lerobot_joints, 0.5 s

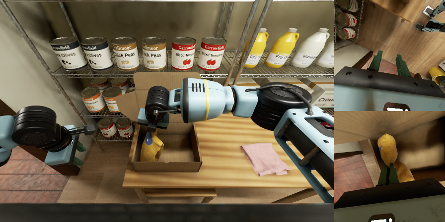R joints 95 9 -96 92 -107 71 91, 452 69 991, 22 20 -95, -6 -97 -22, 5. L joints 84 73 -83 137 73 -87 -15, 324 311 1003, 14 5 -99, -97 -20 -15, 39. Torso joints 510. Base. Head 0 44. Camera 105 0 1439, 72 0 -69, 0 -100 0
{"right_j1.pos": 95.2, "right_j2.pos": 8.6, "right_j3.pos": -95.7, "right_j4.pos": 92.1, "right_j5.pos": -106.7, "right_j6.pos": 71.2, "right_j7.pos": 91.5, "right_grip.pos": 4, "left_j1.pos": 84.1, "left_j2.pos": 73.5, "left_j3.pos": -82.9, "left_j4.pos": 137.0, "left_j5.pos": 73.1, "left_j6.pos": -86.8, "left_j7.pos": -14.6, "left_grip.pos": 35, "t1.pos": 510.0, "forward.pos": 0.0, "left.pos": 0.0, "turn_left.pos": 0.0, "pan.pos": 0.1, "tilt.pos": 44.0}

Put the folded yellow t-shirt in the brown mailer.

{"right_j1.pos": 94.0, "right_j2.pos": 14.3, "right_j3.pos": -96.7, "right_j4.pos": 96.3, "right_j5.pos": -107.8, "right_j6.pos": 68.3, "right_j7.pos": 89.1, "right_grip.pos": 0, "left_j1.pos": 84.2, "left_j2.pos": 73.5, "left_j3.pos": -82.9, "left_j4.pos": 137.0, "left_j5.pos": 73.1, "left_j6.pos": -86.8, "left_j7.pos": -14.6, "left_grip.pos": 35, "t1.pos": 510.0, "forward.pos": 0.0, "left.pos": -0.1, "turn_left.pos": 0.0, "pan.pos": 0.1, "tilt.pos": 43.9}
